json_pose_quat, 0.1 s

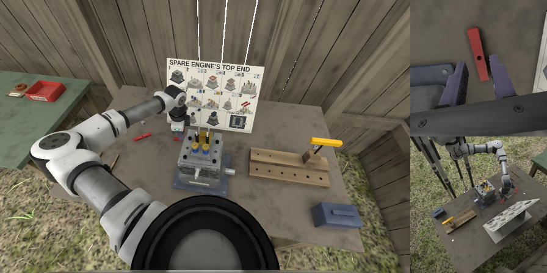R 725 106 47, 0 0 -100, 100 -4 0, 30. Base. Head 0 54. Camera 243 0 696, 59 0 -81, 0 -100 0
{"arm": {"position": [0.725, 0.106, 0.047], "rotation": [0.000, 0.720, 0.694, 0.000], "gripper": 0.030}, "base": [0.000, 0.000, 0.000], "head": [0.000, 0.944]}

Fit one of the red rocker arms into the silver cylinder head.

{"arm": {"position": [0.726, 0.105, 0.021], "rotation": [0.000, 0.724, 0.690, 0.000]}}
